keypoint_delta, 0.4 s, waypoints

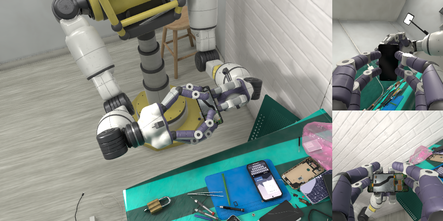R 31 807 699, 94 -1 35, 29 60 -75, 34, tips 29 -34 231, 29 26 230, -29 70 234, -29 -69 234. L 54 843 752, -58 -51 -64, -76 62 20, 40, tips 29 34 234, 29 -32 233, -29 -32 233, -29 38 234. Camera 1011, -10 75 65, 99 13 0

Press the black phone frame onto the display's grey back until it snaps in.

R502501501501502496498497503i500500500m500473497r500523499 L491493493492504502508492498t500507501i500492502m500492502r500502501
